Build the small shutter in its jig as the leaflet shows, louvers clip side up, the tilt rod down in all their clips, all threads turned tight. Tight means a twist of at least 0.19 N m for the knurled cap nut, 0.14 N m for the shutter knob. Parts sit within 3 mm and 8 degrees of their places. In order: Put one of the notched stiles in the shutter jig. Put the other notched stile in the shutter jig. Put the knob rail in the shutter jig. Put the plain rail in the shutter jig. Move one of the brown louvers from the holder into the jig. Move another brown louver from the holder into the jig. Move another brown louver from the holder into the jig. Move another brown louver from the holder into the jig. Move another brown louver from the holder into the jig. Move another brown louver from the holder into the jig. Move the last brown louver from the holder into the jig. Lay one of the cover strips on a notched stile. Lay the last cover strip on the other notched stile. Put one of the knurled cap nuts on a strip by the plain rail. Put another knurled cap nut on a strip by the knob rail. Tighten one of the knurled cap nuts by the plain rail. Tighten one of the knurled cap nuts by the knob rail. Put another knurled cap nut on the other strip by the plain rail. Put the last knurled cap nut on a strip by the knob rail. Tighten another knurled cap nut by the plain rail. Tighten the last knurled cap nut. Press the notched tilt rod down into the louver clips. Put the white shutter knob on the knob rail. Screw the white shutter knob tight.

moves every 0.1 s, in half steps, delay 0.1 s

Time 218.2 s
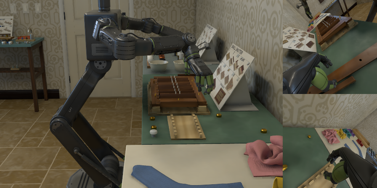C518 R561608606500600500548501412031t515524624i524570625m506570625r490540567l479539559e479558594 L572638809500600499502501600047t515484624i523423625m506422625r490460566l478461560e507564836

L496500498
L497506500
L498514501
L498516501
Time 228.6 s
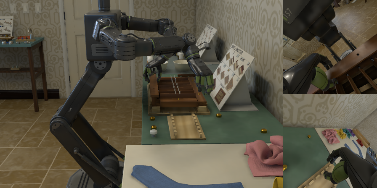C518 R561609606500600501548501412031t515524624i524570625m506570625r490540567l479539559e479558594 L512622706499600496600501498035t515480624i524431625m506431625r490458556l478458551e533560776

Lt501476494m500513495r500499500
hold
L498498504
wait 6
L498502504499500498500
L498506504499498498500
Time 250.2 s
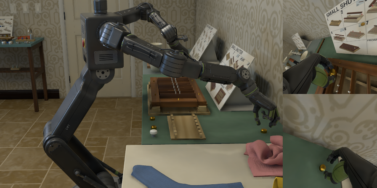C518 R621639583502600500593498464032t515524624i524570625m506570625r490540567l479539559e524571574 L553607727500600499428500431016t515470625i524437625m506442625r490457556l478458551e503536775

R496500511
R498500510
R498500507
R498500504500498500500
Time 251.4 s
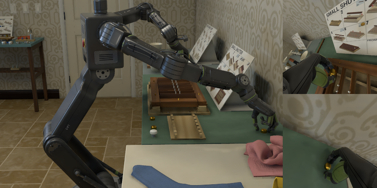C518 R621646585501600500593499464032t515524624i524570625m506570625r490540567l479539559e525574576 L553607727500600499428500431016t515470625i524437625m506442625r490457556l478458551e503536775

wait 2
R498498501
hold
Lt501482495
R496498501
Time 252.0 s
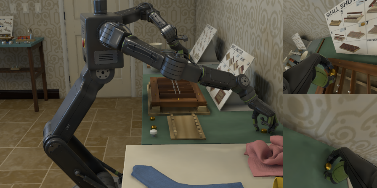C518 R621646585502600500593499464032t515523624i524570625m506570625r490540567l479539559e525574576 L553607727500600499428500431016t515470625i524437625m506442625r490457556l478458551e503536775

hold
Rt500504500i500496500m500496500 Lt501487497i498508498m500507497
hold
Rt500504500i500495500m500496500
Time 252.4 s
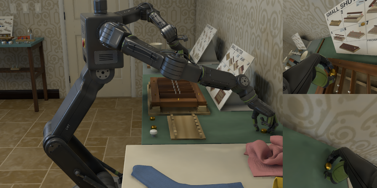C518 R621646585501600500593499464030t515524624i524570625m506569625r490540567l479539559e525574576 L553607727500600499428500431017t514471625i523438625m506442625r490457556l478458551e503536775

R498498501t500504500i500495500m500496500 Lt502485496m500506497
Ri500495500m500496500
Rt500504500i500495500m500496500
Rt500499500i500499500m500495500
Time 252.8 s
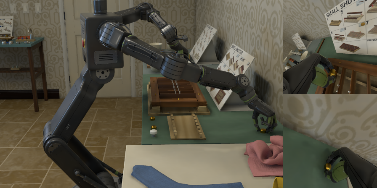C518 R621646585501600500593499464020t515528624i524563625m506564625r490540567l479539559e525574576 L553607727500600499428500431017t514471625i523438626m506442625r490457556l478458551e503536775

Rt500504499i499498499m500499499r500500499
Rt501511497i499496498m500497498r500500497l500500498
Rt501518495i499493498m500495497
R498496501i499493498m500494497r500500497l500500497 L500498503
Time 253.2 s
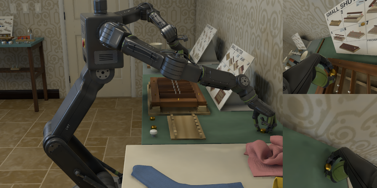C518 R621646585501600500593499464018t515529624i524562625m506563625r490540565l479539558e525574576 L553607727500600499428500431017t514471625i523438626m506442625r490457556l478458551e503536775

R498482501i499492497m500493497r500500497 L507498505500496500500
R497466503i498491497m500492497r500500497l501501498 L520498509500492500500
R495442504r500500497l501501498 L537502514502488499500
R492422509500496500500r500500497l500501498 L549510520503484497500
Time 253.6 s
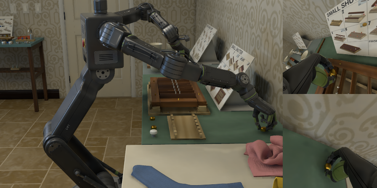C518 R621643585502600500593499464017t515530624i524562625m506562624r490540562l479539556e525573575 L556607728500600500430500429017t514471625i523438626m506442625r490457556l478458551e503537775

R480414526500488500500 L550530521502482496500m500507497
R466420548500480500500t501516495i499492498r500501497l500500498 L543548519500484497500
R453442569500470500500 L528556513502488499500t501483495i499509497e518532475
R444470583501464502500 L512554506t502481495i499510497m500508496
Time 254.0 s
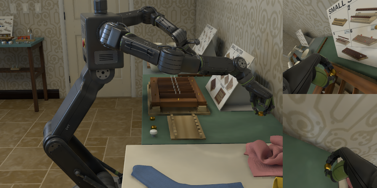C518 R616625592502600500597498475017t515530624i524562625m506562625r491540558l479540553e520565567 L568616732501600501440501420017t515471625i523438626m506442625r490457556l478458551e508544769

R440488592500460503500r499501499l500501499 L501540502m499509496
R440496592500458503500 L497524503499500498500t502483495i499509497m499508496
R440498592501458502500 L497510503t502485496i498508498m500507497
R440498592500460500500r500502499l500501499 Lt502486496
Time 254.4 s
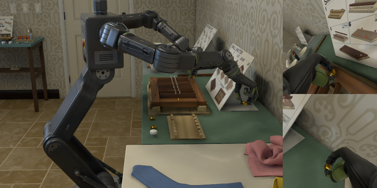C518 R603622612501600500600499505017t515530624i524562625m506562625r490541557l478541552e517565564 L569624732501600501441502419016t514471625i524438626m506442625r490457556l478458551e509548768

R440498592500460500500 Li498508497
R442498590501460502500 Lt501486496
R440498592501460502500
R440498592501460502500e516498513
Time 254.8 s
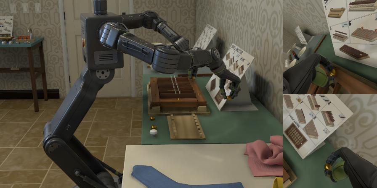C518 R592622629502600501595498532017t515530624i524562625m506562625r490543556l478542551e517565564 L569624732501600501441502419017t515471625i523438625m507442625r490457556l478458551e509548768

R440498592500460500500e519500518
R443496589500460500500 L498498501
R442500590501460502500
R443500589501462502500
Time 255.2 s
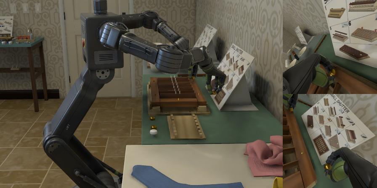C518 R579622649501600501581499559017t515530624i524562625m506562625r490543556l478542551e521566568 L569624732501600501441502419017t515472625i523438625m507442625r490457556l478458551e509548767

R447502581500464500500
R456504566500470500500
R469508545500480500500
R483512524500490500500
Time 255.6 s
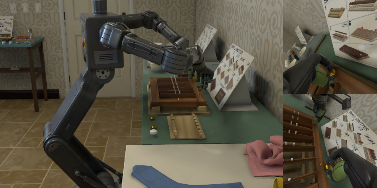C518 R568623666500600502562499578017t515530624i524562625m506562625r490543556l478542551e526569575 L569624732501600501441502419017t515472625i523438625m507442625r490457556l478458551e509548767

R492508509 Li499507498
hold
hold
hold
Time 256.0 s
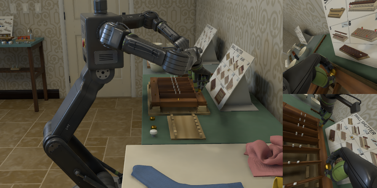C518 R566625669500600501559499581017t515530624i524562625m506562625r490543556l478542551e527570576 L569624732501600501441502419017t515471625i523438625m507442625r490457556l478458551e509548767

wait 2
R501502502 L497502505
R504504502 L496504508
R501504502501500502500 L495504507
R500502500
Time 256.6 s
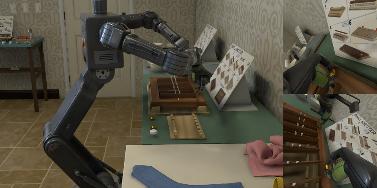C518 R567626669500600502559499581017t515530624i524562625m506562625r490543556l478542551e527571577 L569625733501600501441502419017t515471625i523438625m507442625r490457556l478458551e509548768

R500502500
R497504500
R496504501 L498500501
R497502503 L498504501
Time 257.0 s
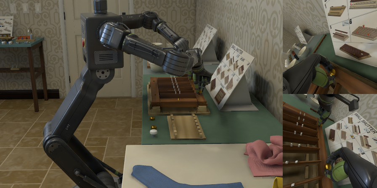C518 R567627669499600502559499581017t515530624i524562625m506562625r490543556l478542551e527571577 L569625733501600501441502419017t515471625i523438625m507442625r490457556l478458551e509549768

R498502501 L498504501
R498502501 L498502501
R497502500 L498502501
R496502501 L497502500
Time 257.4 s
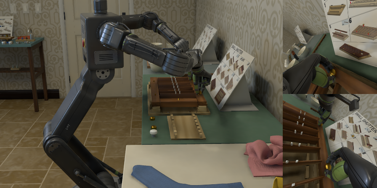C518 R567628669499600502559499581017t515530624i524562625m506562625r490543556l478542551e527571577 L569627733501600501441502419017t515471625i523438625m507442625r490457556l478458551e509549768

R498500501 L497504500
hold
hold
hold
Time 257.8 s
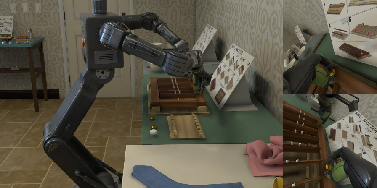C518 R567629669499600502559499581017t515530624i524561625m506562625r490543556l478542551e527572577 L569627733501600501441502419017t515471625i523438625m507442625r490457556l478458551e509550768

hold
R497500503499536498500e499522508 L498500501500536500500
R497500503499572498500 L500500503500572500500e469484551
R497498503500590500500 L500498503499590498500t502486497m499508496e461476557
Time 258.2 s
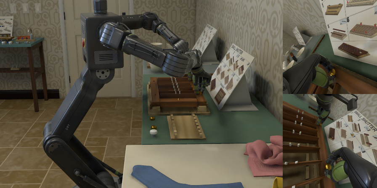C518 R567629669500600502567499574017t515530624i524561625m507562625r490543556l478542551e527573578 L569628734501600501433502426017t515471625i523438626m507442625r490457556l478458551e508549770

R498500501500602500500t503516495 L501498502498602501500t502485496
R498498501499604498500 L500498500500604500500t502483495i499509497m499509495
R498498501499594498500 L500498500499592498500t501482494i499510497e466484538
R498498501499584498500e533502579 L497498500498582501500t501481494m499510495
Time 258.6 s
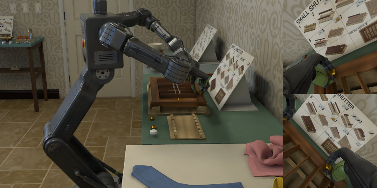C518 R567629669501600501600499502017t515530624i524561625m507562625r490543556l478542551e531584593 L569628734502600501400502498016t516471625i524437626m506442624r490457556l478458551e497544784

R500498500499570498500e537476568 L499498498500568500500
R499498498497552500500e529474551 L499498498499552498500t501482495i498511497
R499496498498540501500e521476539 L499498498499538498500
R499496498500536500500e518480535 L499498498500534500500e500510503
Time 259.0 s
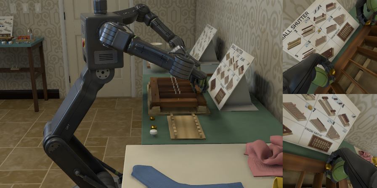C518 R567629669501600500590499457017t515530624i524561625m507562625r490543556l478542551e537579604 L570628733501600499410502543016t516470625i524437626m505443624r490457556l478458551e497537782

R499496498499536498500e515482534 L499498498500534500500
R499498498500536500500e513482533 L499498498500536500500t500481494m501508496e484570528
R500498500500538500500e513480536 L499498498500540500500e483580524
R500496497500550500500e514476543 L497498497500552500500e489590512
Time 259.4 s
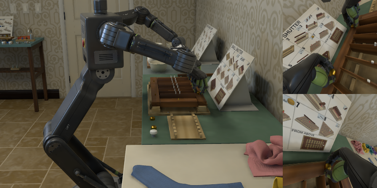C518 R567629669501600500578499437017t515530624i524561625m507562625r490543556l478542551e540576609 L570628733501600499422501562016t516471625i524438626m505443624r490457556l478458551e495545786

R500496497500562500500e516464552 L496498495499564498500t500484496i498509497m499507497e501592494
R500496497500570500500m499494498e515456554 L497498497499570498500t500485496e511584476
R500496497500584500500e514454558 L497498497502584499500t501483495i498510496m500508496e534572447
R500496497500598500500e508460558 L497498497502598499500t501485496i499509497m500507497
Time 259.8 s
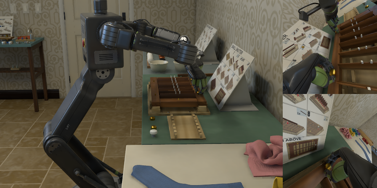C518 R567629669500600499543499410017t515529624i524561625m506562625r490543556l478542551e543569619 L570628733501600498456502590016t515471625i524437626m506443624r490457556l478458551e495564785

R500496497500574500500 L497498497500572500500t501484495i499511497m500508496
R499496496500530500500 L496498498500530500500t501482495m500509496
Re501494504
Lt500483495m500508496
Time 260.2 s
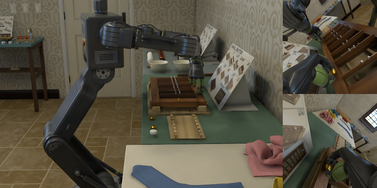C518 R567629669499600498495498400017t515529624i524561625m506562625r490543556l478542551e544564627 L570628733500600498505502600016t515470625i524438626m506442625r490457556l478458551e503569774

Lt501482494i497511496
Rt503514496i499494498m500494498 Lt501484496i498509497m499508496
R500496497500494500500t501506499i500497499m500498499 L497496500503494500500t501493499i499504499m500503499
R500494497500488500500t500499500i500501500m500501500e502486499 L497496500503486500500t500501500i501499500m500499500
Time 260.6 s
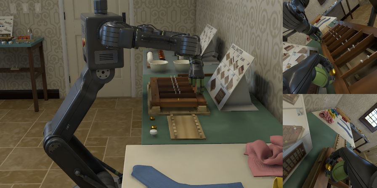C518 R567629669499600498495498400017t515529624i524561625m506562625r490543556l478542551e544563627 L570628733500600498505502600016t514471625i524438626m506442625r490457556l478458551e503569774

R499490496500462500500t500497500i500503500m500503500 L497492503500462500500t501503500i500497500m500497500
R499486498500432500500t500497500i500504500m500504500 L498488501500432500500t501504500i500495500m500496500
R497488500500420500500 L498486501502420499500t501505500i500494500m500492500r500500503l500501503e451478560
R496492498500424500500t500500499i500504500m500502500r500499501l500499501 L497488500499424498500t500502499i500497499m500493500r500501504e464468547
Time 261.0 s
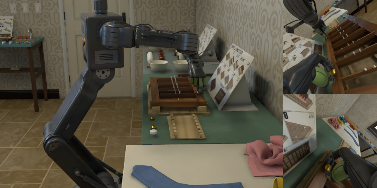C518 R567628669500600498524498403023t515526624i524563625m506565625r490543556l478542551e544559624 L570627733500600499476501597022t515474625i524434626m506439625r490457556l478458551e497568781

R497496497500428500500t500501500r500499502 L497492500499428498500t500499499i499500499m500496500r500502507l501502506
R499498498501432502500r500498506l501498505 L497496500500432500500i499501500l500501503
R499498498501436502500m501501500r500499504l501499503 L496496498500434500500r500500503l500500503e486484514
R499498498500436500500l501499506 L496498498500434500500r500500502l500500502
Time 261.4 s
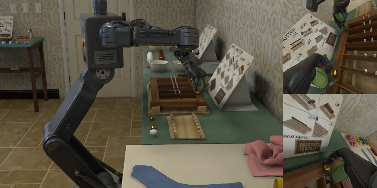C518 R567627669501600499572499430026t515526624i524567625m506567625r490541559l478541553e544553615 L570626734501600500429501570028t515475624i524432625m506432625r490459563l478460556e491560789

R497498500500436500500r500498503l500499504 L497498497499434498500r500500502
R497500500500432500500r500498503l500499504 L497498500500430500500
R499498498500428500500r500499503 L497496500500426500500r500500502l501500501
R497498497500424500500 L499496498500422500500
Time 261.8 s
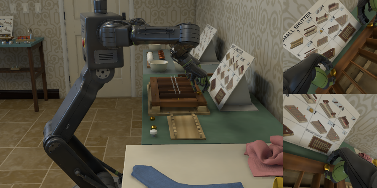C518 R567627669501600500598499481026t515526624i524567625m507568625r490539564l478539559e542548601 L569626734501600500402501520027t515474624i523432626m506432625r490459565l478460558e490562789

R497500497501408502500r500501501 L499500498502406499500
R497504500501394502500r500501501 L496504498502392499500l500501501
R499506498503396500500r500501501e473472447 L496506498500394500500e556528429
R497510497501402502500 L496510498501400502500
